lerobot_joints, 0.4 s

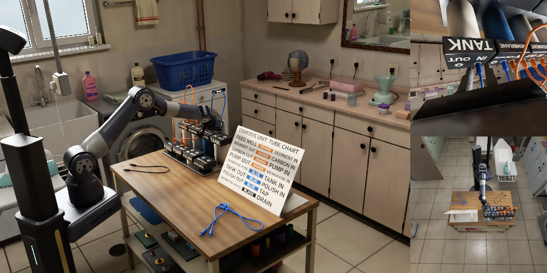R joints 26 60 50 42 36 -61, 769 -244 196, 72 9 -68, -13 99 -1, 28. Torso joints 531. Base. Camera -859 -1200 935, 78 50 -37, 51 -86 -6
{"j1.pos": 25.7, "j2.pos": 60.4, "j3.pos": 49.8, "j4.pos": 42.4, "j5.pos": 35.7, "j6.pos": -61.1, "grip.pos": 25, "t1.pos": 531.2, "forward.pos": 0.0, "left.pos": 0.0, "turn_left.pos": 0.0}

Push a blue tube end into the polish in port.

{"j1.pos": 28.4, "j2.pos": 46.8, "j3.pos": 68.9, "j4.pos": 37.6, "j5.pos": 37.0, "j6.pos": -60.2, "grip.pos": 25, "t1.pos": 531.2, "forward.pos": 0.0, "left.pos": 0.0, "turn_left.pos": 0.0}
